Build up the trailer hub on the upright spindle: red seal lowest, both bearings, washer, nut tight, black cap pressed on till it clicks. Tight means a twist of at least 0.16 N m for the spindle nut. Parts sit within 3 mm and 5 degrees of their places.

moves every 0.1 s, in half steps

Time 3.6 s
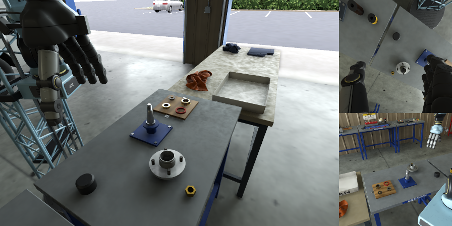C533 R447539343500600500502500600152t500408676i530590678m500590678r470590678e374427423

hold
Ri500503499r500503499
Ri500513494r500513494
Ri500520490r500520490
Ri500528482r500528482
Ri500522485r500522485
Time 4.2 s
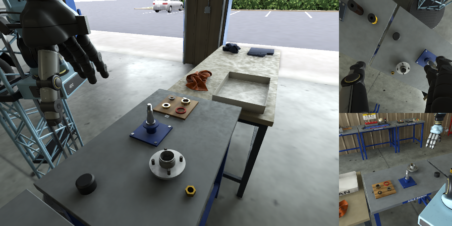C533 R447539343500600500502500600152t500407676i530613666m500590678r470613666e374427423

Ri500515489r500515489
Ri500508494r500508494
hold
hold
R503500506t500504500m500497500
R510500517t500507500m500493500
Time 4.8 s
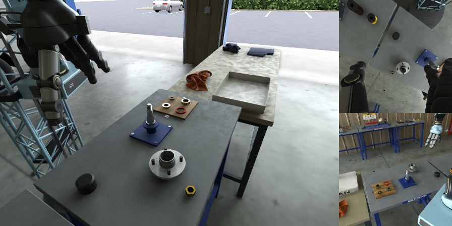C533 R447539344500600500502500600152t500409676i530624658m500588678r470624658e374426423

R520502536500502500500t500510500m500490500
R531506555500504500500t500511500m500489500
R539510568500506500500t500510499m500490499
R545514575500510500500t500508499m500490499
R545520575500514500500t500507499m500490499
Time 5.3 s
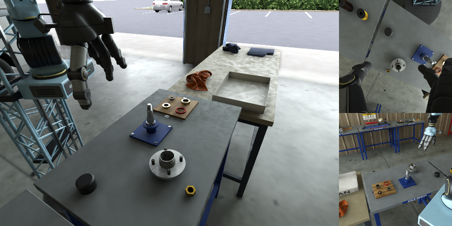C533 R456541359500600500508500600124t500424676i530624658m500571678r470624658e375425428

R545522575500518500500t500506500m500489500
R543524575502522500500t500507500m500489500
R545526575502524500500t500507500m500488500
R543530573500526500500t500508500m500488500
R543532573500526500500t500509500m500488500
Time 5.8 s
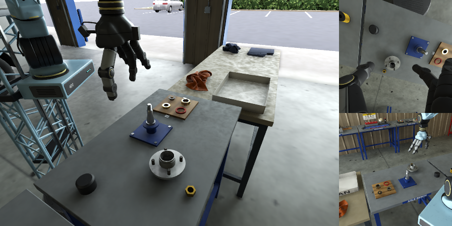C533 R467548377499600499528501596099t500433676i530624658m500555678r470624658e379425431

R543532573500526498500t500509500m500488498
R541534571502526498500t500509500m500488492
R541536569500526498500t500509500m500490490
R541538571500526500500t500509500
R541538571500524500500t500509500m500498496
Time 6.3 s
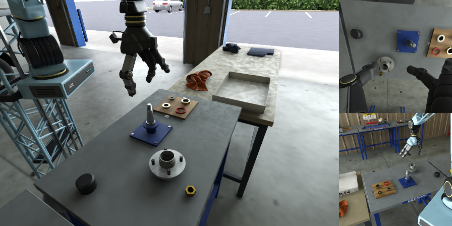C533 R477557395500600499550501587071t500445676i530624658m500539668r470624658e385426433

R541538571500526500500t500509497
R539540568500526498500t500511492m500500499
R539542568500526498500m500499499
R539542568502526498500t500507501i500499501m500490497r500499501
R539544566502526500500t500500499i500501499m500501500r500501499
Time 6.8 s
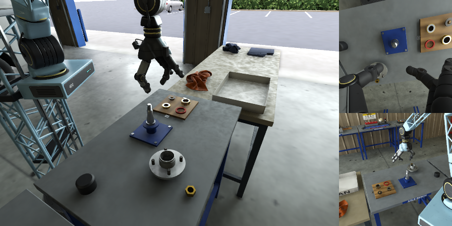C533 R486566411500600500566500575057t500457670i530623658m500537666r470623658e395429434

R540546564500526498500t500502495m500501500
R539546566500526498500t500506496i500499500m500495499r500499500
R537546566500526498500t500500496i500502498m500502500r500502498
R537548566500526500500t500499498i500503497m500503501r500503497
R538550564500526500500t500498498
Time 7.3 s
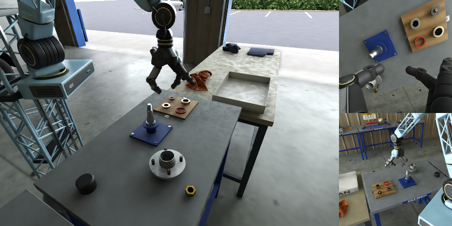C533 R497579429499600500583501555054t500460666i530621660m500537666r470621660e408434437

R538550564500526498500
R538552562500524498500i500505496m500501500r500505496
R536554562500524498500
R536556560500524500500i500503497r500503497
R534556560500524498500
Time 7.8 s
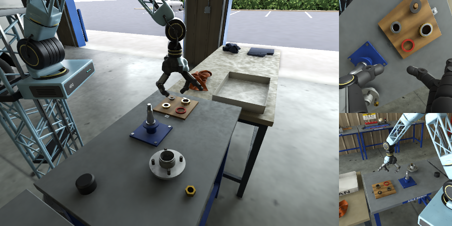C533 R506593444499600500593501536057t500459665i530625656m500539667r470625656e422441443

R534558558500520498500
R533562556500516498500
R529566549500510500500
R526568543500508498500
R517560532
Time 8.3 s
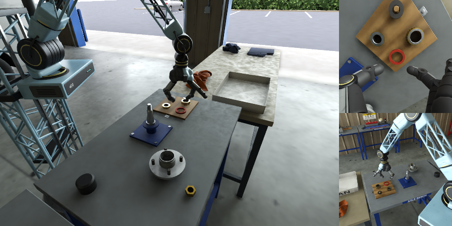C533 R513609457500600500597500525057t500459665i530625656m500539667r470625656e436451449

R510544517500502498500
R503524506
hold
hold
hold
